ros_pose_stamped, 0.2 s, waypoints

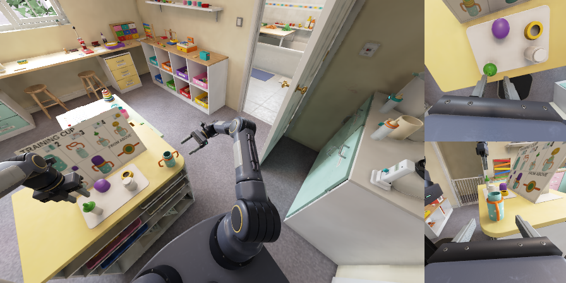R 574 -192 73, -7 98 -21, 100 7 0, 90. L 489 293 167, 0 -1 -100, -6 -100 1, 36. Base. Camera 40 -42 730, 56 -35 -75, -53 -85 0
right_pose: {position: {x: 0.5743, y: -0.1920, z: 0.0730}, orientation: {x: -0.530, y: -0.568, z: -0.429, w: 0.460}}
right_gripper: {position: 0.0900}
left_pose: {position: {x: 0.4889, y: 0.2933, z: 0.1668}, orientation: {x: 1.000, y: -0.028, z: 0.001, w: 0.005}}
left_gripper: {position: 0.0360}
base: {forward: 0.0000, left: 0.0000, turn_left: 0.000}

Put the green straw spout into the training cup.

right_pose: {position: {x: 0.5743, y: -0.1918, z: 0.0730}, orientation: {x: -0.530, y: -0.568, z: -0.429, w: 0.460}}
left_pose: {position: {x: 0.4852, y: 0.3065, z: 0.1511}, orientation: {x: 1.000, y: -0.011, z: -0.001, w: -0.001}}
left_gripper: {position: 0.0320}
base: {forward: 0.0000, left: -0.0001, turn_left: 0.000}
